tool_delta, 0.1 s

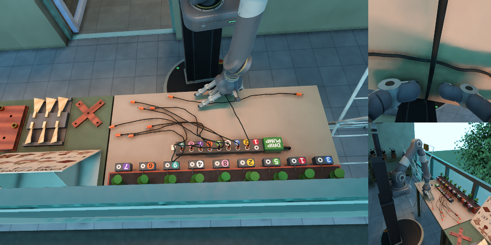R 123 991 590, -9 99 8, -96 -7 -26, 22, tips 0 -24 158, 30 125 157, 0 22 160, -30 125 157. Base. Camera 1009, -6 91 41, 100 7 0

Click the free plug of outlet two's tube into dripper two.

R500500500500500500498t500502500i500501500m500497500r500499500 B500500500
